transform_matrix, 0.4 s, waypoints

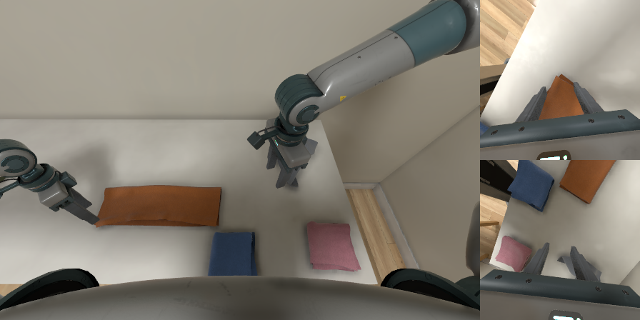R 405 -102 1014, 0 0 -100, 95 32 0, 55. L 336 488 892, -12 -9 -99, 69 71 -15, 70. Base. Head 0 55. Camera 126 2 1489, 57 0 -82, 0 -100 0
right matrix: -0.322 0.947 0.000 0.405 0.947 0.322 0.004 -0.102 0.004 0.002 -1.000 1.014; gripper: 0.055
left matrix: -0.717 0.685 -0.125 0.336 0.696 0.712 -0.094 0.488 0.025 -0.154 -0.988 0.892; gripper: 0.070
base: 0.000 0.000 0.000
head: 0.000 0.960

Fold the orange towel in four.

right matrix: -0.497 0.868 0.005 0.447 0.868 0.497 -0.004 -0.209 -0.006 0.002 -1.000 1.047
left matrix: -0.970 0.239 -0.037 0.378 0.242 0.963 -0.117 0.484 0.008 -0.123 -0.992 0.882
head: 0.000 0.959
